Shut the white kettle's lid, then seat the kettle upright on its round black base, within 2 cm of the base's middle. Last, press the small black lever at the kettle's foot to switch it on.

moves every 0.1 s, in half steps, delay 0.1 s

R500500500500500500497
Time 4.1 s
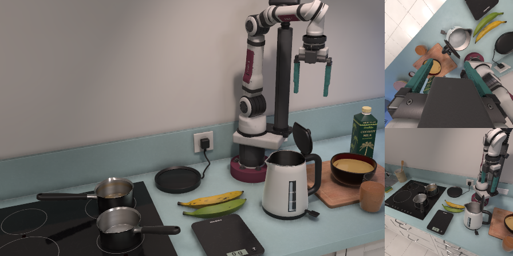C524 R589622586500600500411500546080

R502504501500504500500
R505510503500510500492
R509518506500518500500
R512526508500524500494
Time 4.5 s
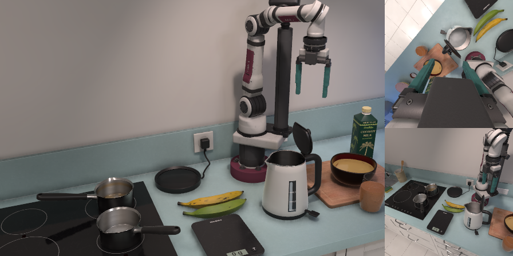C524 R589623587500600500413500550072

R516532510500528500500
R516534510500532500494
R516536510500534500500
R518536511501534498494
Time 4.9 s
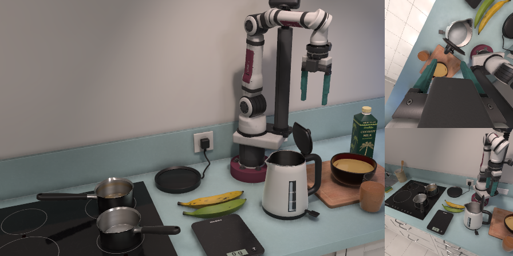C524 R592631589499600500427500568060

R518534511501534498500
R516534510498534499494
R516534510498532499500
R518534511501532498496
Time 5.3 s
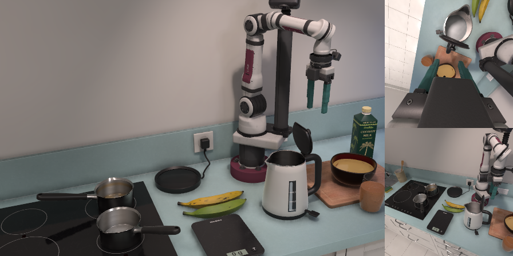C524 R596638591500600500446500584048

R516532510501530498500
R512528508500526500500
R511520507500520500500
R507514504500514500500
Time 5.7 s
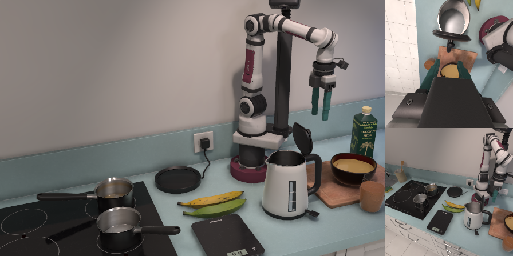C524 R599645593500600500465500594044

R503508503500508500500
R502502501501502498497
R500500500501500498497
R500500500500500500497
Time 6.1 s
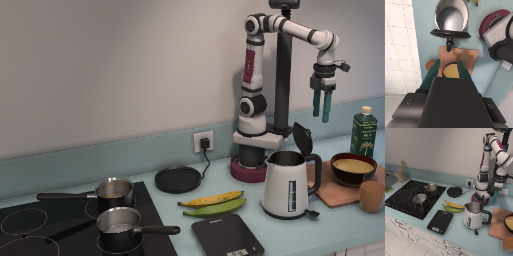C524 R600646593500600500470500595044

hold
hold
R496502499
R483510493
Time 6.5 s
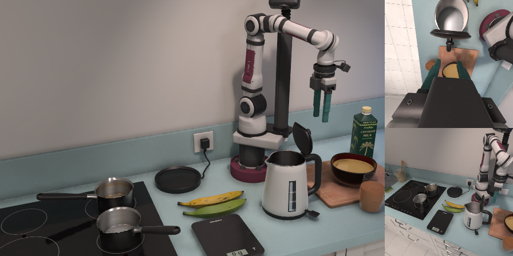C524 R600646593500600500470500595041

R468522489
R449530482
R433532478
R430528477
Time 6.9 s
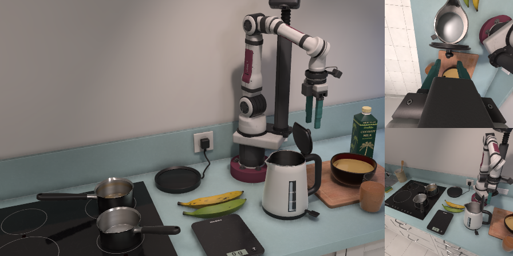C524 R592652590501600500470500595041

R432522477
R433528478
R437538479
R445548483
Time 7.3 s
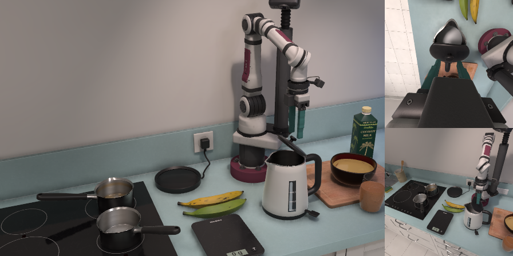C524 R577658586501600500470500595041

R456552486
R470552490
R483550493
R492540498
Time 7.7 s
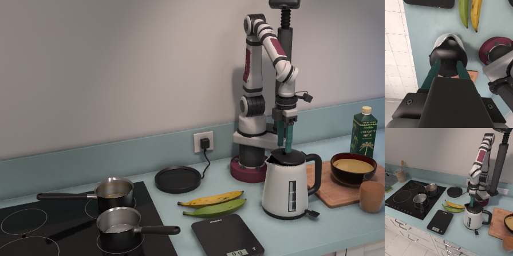C524 R569669583500600501470500595041

R496530499
R498522499
R500518500
R500516500
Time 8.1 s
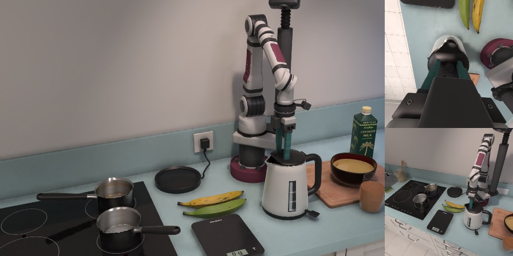C524 R568674583500600500470500595041

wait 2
R504500501498500499503
R510482503498500501504
R530468510497500503500
R554466517496500507500
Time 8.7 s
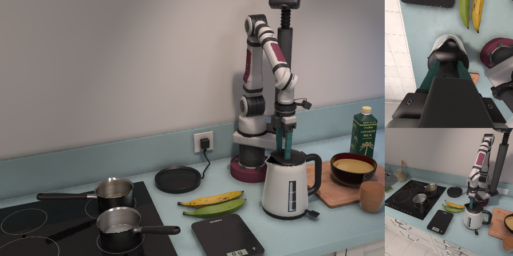C524 R569672583500600500470500595045

R574480524497500510500
R586496527497500512504
R584516527496500514500
R574536524496500514500
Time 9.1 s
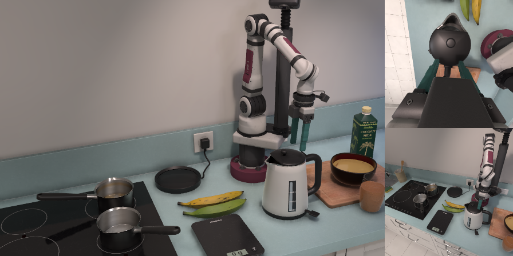C524 R584668588492600497469500595049

R544560514494500513500
R513578506494500513500
R494584498497500512500
R485580496498500508500
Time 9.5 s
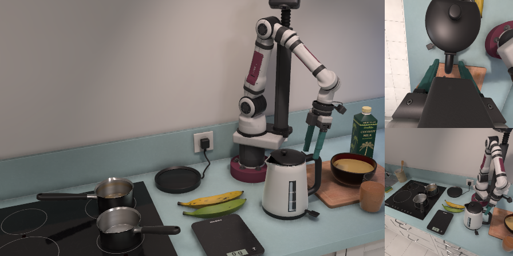C524 R593680591480598494469500595049

R483566495497500505500
R486550496
R492536498
R494524498
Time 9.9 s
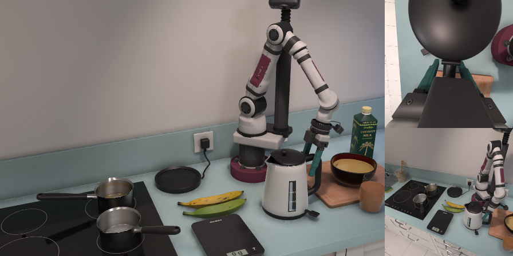C524 R590695590475597492470500595049

R497512497
hold
R500500500
hold
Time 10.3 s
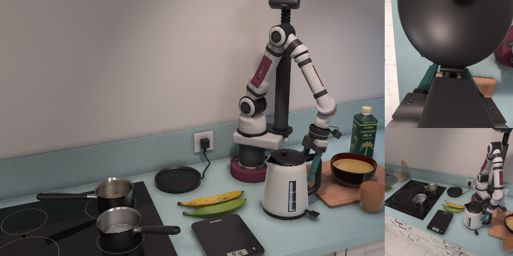C524 R589698590476597492470500595049

R500500500500500500460
R500500500500500500460
R500500500500500500460
R500500500500500500460
R500500500500500500472
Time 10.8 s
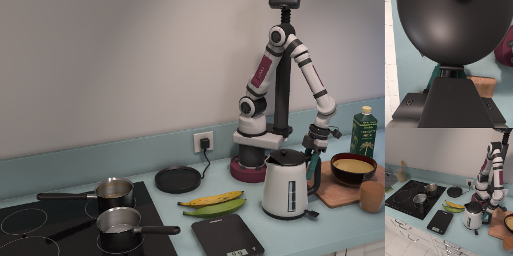C524 R589698590476597492470500595024

hold
R500498500
R498482499
R498462499
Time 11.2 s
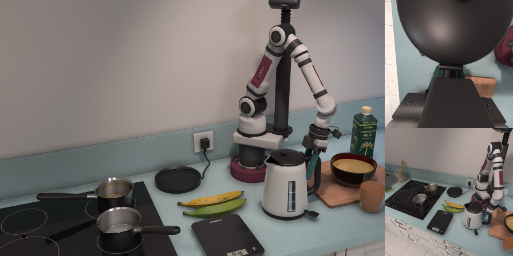C524 R589698590476597492469500595024

R498440499
R500432500
R502444499
R501460498
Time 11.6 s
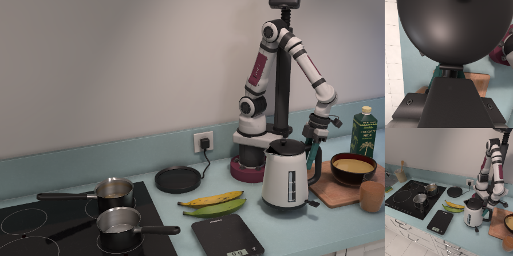C524 R589687590477597493470500595024

R501468498
hold
hold
hold
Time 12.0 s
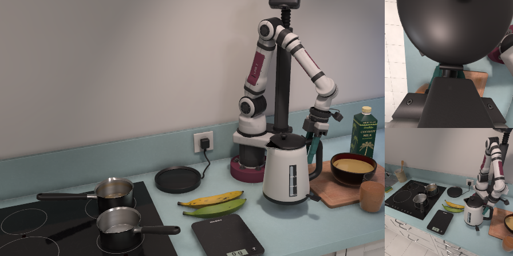C524 R590683590478597493470500595024

R498492499497500510500
hold
R491492495498504506500
R472488488498512506500
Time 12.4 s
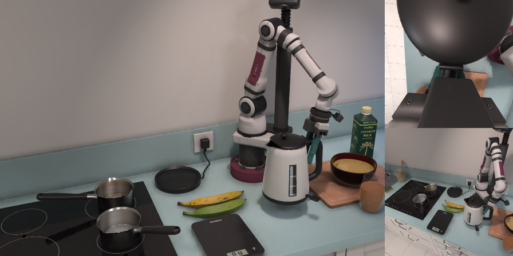C524 R589683590477597492470500595024

R449486480497520510500
R428484474498528508500
R412484472497534505500
R400484477498536508500
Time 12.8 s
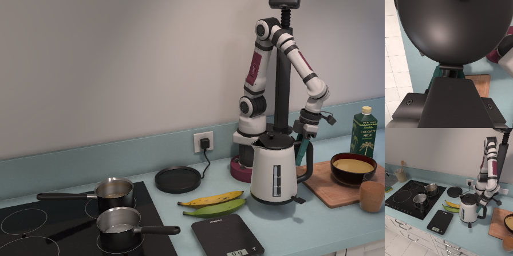C524 R577682585476597497487500599024

R395484484498534508500
R394486494498530508500
R394490502498528508500
R393492513500530508500
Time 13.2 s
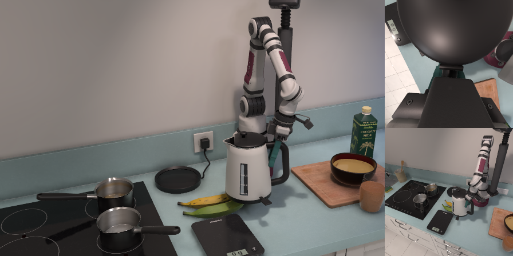C524 R555681583476597502512501599024

R395490521502530509500
R397490530502528509500
R400492539500528508500
R404492549502530509500
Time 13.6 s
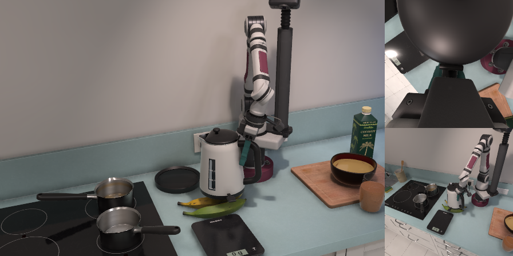C524 R533681588478597507533501594024

R408490556504530507500
R412490559502532507500
R416490564502534507500
R424490568504534507500
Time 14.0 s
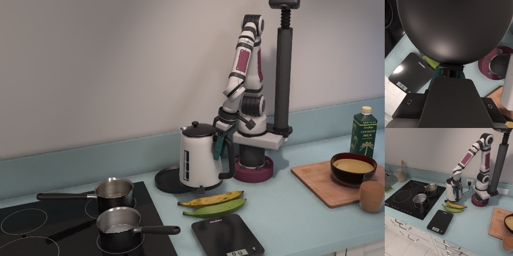C524 R514681600480597511555502583024

R430496568504536507500
R433502565504536507500
R433510555505532505500
R437516543507528506500
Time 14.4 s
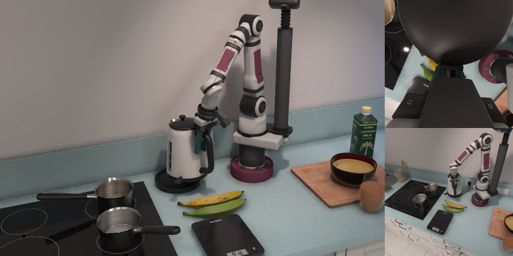C524 R499682614484597516575502566024

R447518529507520506500
R462514519505514503500
R477506510505508503500
R488498505
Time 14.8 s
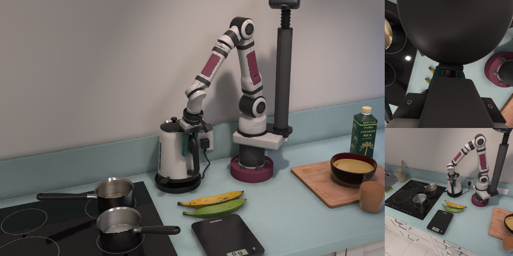C524 R489687619486597518584502554024

hold
hold
R500492500507500504500
hold
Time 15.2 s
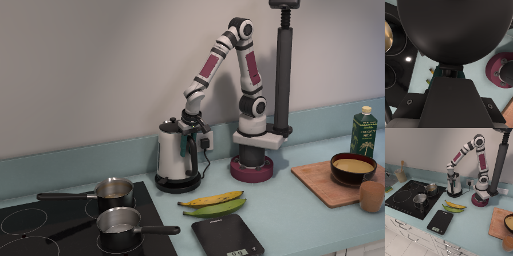C524 R488688619486597519584502554024

R500492500506500502500
R499492502506500502500
hold
hold
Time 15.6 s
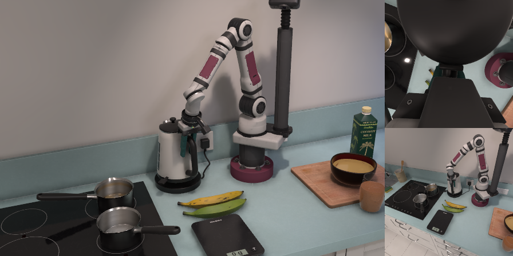C524 R488688620486597522584500554024

R499504502
R501514504508500502500
R501516502508500502500
R499514502
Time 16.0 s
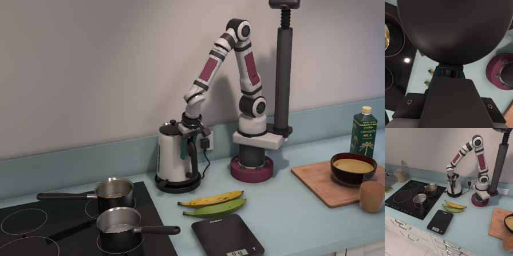C524 R488691620486597522584500554024

R499510502
R501506502
R500500500
hold
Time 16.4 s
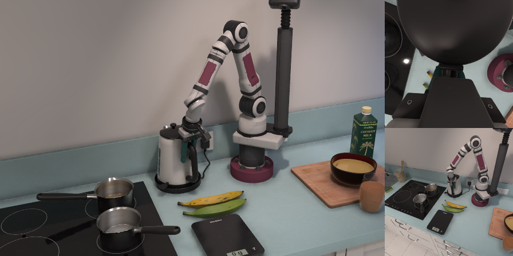C524 R488694620485596522584500554024

hold
R499506502500500500526
hold
hold
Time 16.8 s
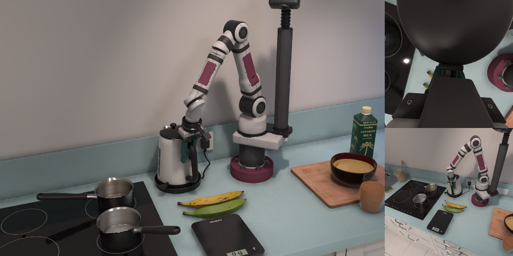C524 R488694620486597521584500554024

R500506500502500501500
hold
hold
hold
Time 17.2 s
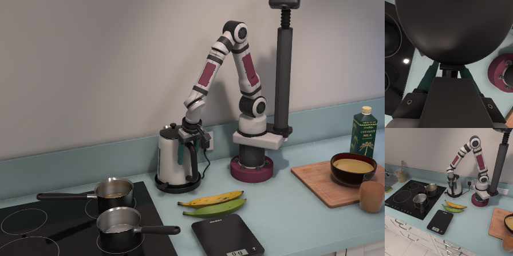C524 R488695620486596522584500554050

hold
R510500486
R521500466
R535498447
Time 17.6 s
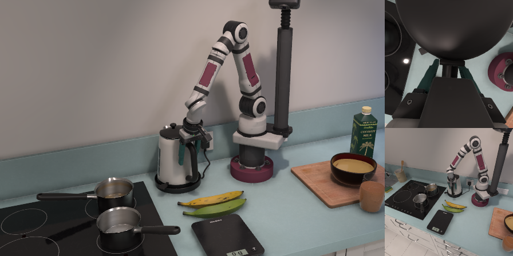C524 R490695618486596522584500554050

R539498432500502500492
R525504422500508500500
R500512423501518498480
R464520443502528499500
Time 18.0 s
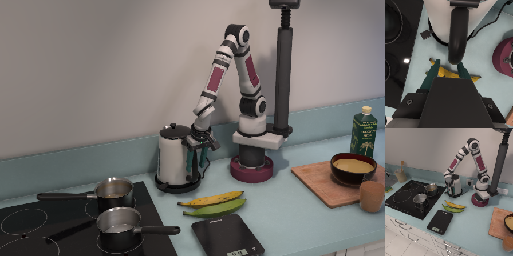C524 R495695603486596524586500550036

R433524465502532501488
R419528484501534502500
R417528500503534503491
R423530523503532503500
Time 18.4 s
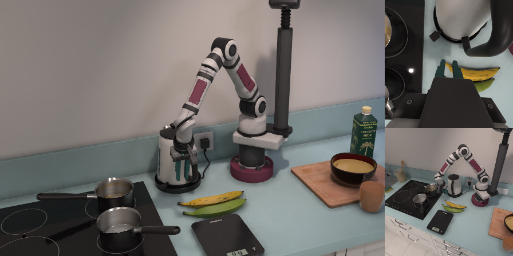C524 R482701597493595530596498528011

R433530542503530503500
R446528554503526505500
R458524557503522505493
R471516546503514503500
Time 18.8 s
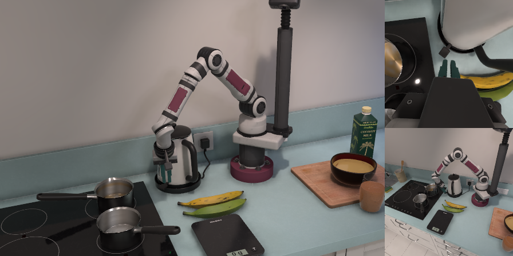C524 R469707606498594533600499508001

R481510530502508501500
R491506516501504502500
hold
R499500502500500500500
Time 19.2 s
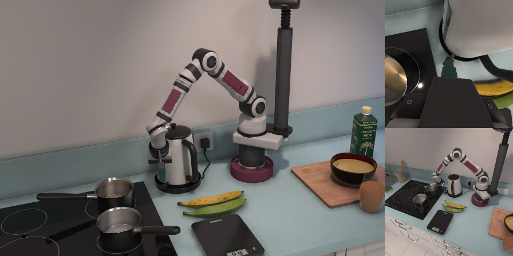C524 R466709611499594534600500502000

hold
hold
R498512499
R498526501500502500500
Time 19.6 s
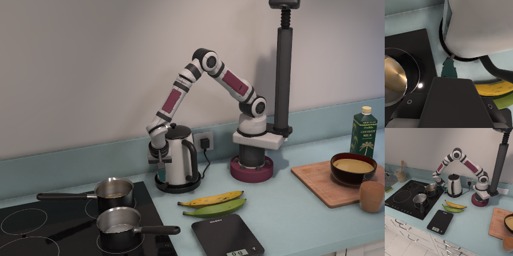C524 R466709611500594534600500502000

R497528503
R498524501
R500520500
R500516500
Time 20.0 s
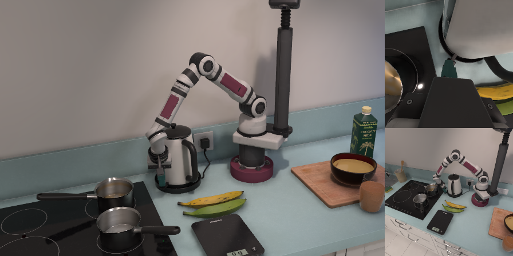C524 R465715612500594534600500501000

R500514500
R500512500
hold
hold
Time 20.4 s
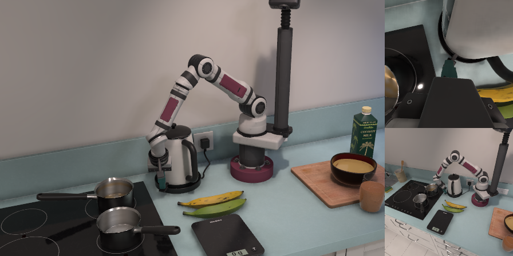C524 R465717612500594534600500501000

R502484494
R502462486500500500510
R500442477500500500509
R500430471500500500539
R500422463
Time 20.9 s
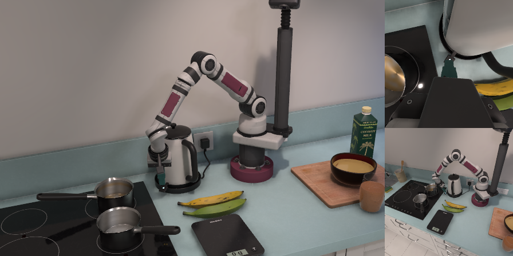C524 R465710609500594534600500501000

R500420454500500500540
R501424451500500500540
R502430453500500500540
R502448463501500498534
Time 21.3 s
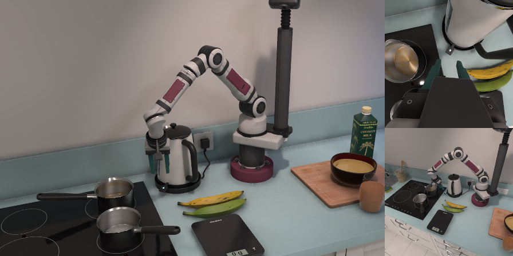C524 R465693600499594534600501501047

R500468477
R499484489
hold
R501500498
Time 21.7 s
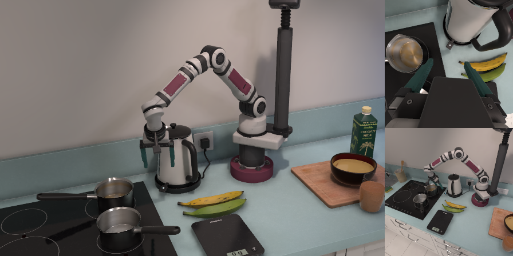C524 R465685594500594534600500501080

hold
hold
hold
hold
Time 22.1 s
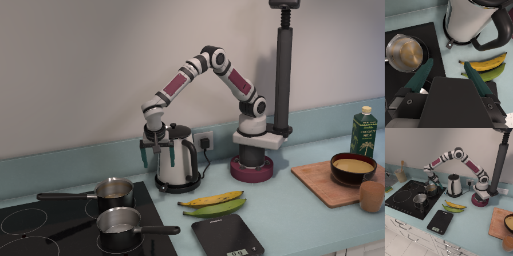C524 R465685594500594534600500501080

hold
hold
hold
hold
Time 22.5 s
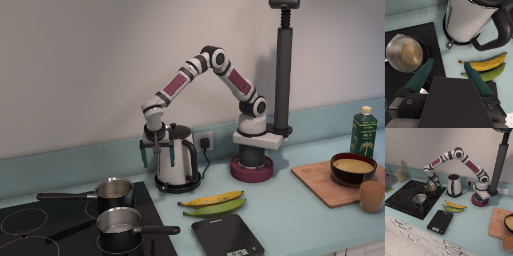C524 R465685594500594534600500501080

hold
hold
hold
hold
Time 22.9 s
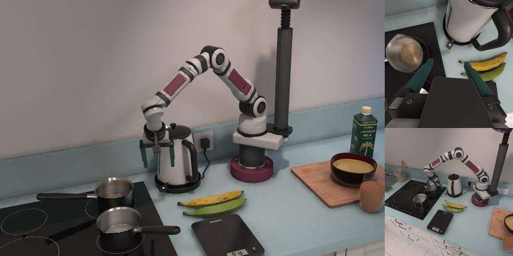C524 R465685594500594534600500501080

done
